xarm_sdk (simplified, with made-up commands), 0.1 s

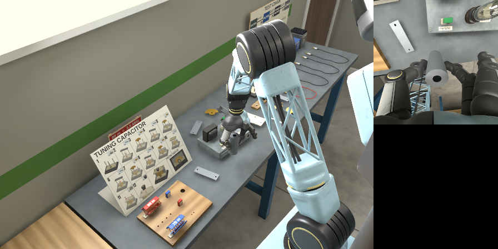R 562 -266 153, 0 -3 -100, -11 -99 3, 34, tips 0 -30 175, 30 104 173, 0 28 177, -30 102 173. Base. Camera -56 589 1095, 57 -53 -63, -70 -72 -3
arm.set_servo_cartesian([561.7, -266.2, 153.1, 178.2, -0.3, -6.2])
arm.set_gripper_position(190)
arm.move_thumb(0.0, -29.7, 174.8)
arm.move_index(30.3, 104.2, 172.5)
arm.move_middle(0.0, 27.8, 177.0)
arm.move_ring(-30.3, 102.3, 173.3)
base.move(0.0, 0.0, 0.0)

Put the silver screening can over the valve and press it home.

arm.set_servo_cartesian([591.2, -295.6, 183.9, 178.2, -0.3, -6.7])
arm.set_gripper_position(109)
arm.move_thumb(0.0, 3.3, 159.9)
arm.move_index(30.3, 103.2, 173.2)
arm.move_middle(0.0, -22.5, 150.0)
arm.move_ring(-30.3, 99.3, 174.3)
base.move(0.1, 0.0, 0.0)
